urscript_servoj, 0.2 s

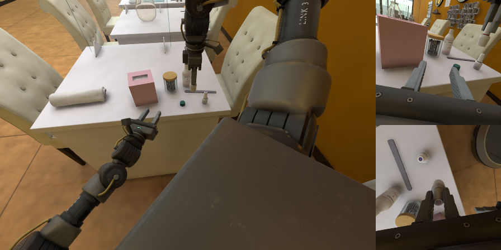R joints -23 122 18 114 -70 23 93, 408 -506 164, 1 0 -100, -60 80 0, 18. L joints 48 -8 -86 78 10 -10 -133, 486 -319 63, 34 -94 0, -94 -34 0, 46. Torso joints 596. Camera 97 -60 526, 38 -50 -78, -79 -61 0
servoj([-0.3967, 2.1319, 0.3178, 1.9847, -1.2139, 0.4071, 1.6238]) # right
rq_move(212) # right
servoj([0.8457, -0.1321, -1.5010, 1.3534, 0.1682, -0.1752, -2.3215]) # left
rq_move(149) # left
set_torso([0.596])

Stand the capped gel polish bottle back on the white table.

servoj([-0.1400, 2.0976, 0.0110, 1.9970, -1.2061, 0.4103, 1.1007]) # right
rq_move(254) # right
servoj([0.8446, -0.1324, -1.5017, 1.3522, 0.1696, -0.1738, -2.3226]) # left
set_torso([0.597])
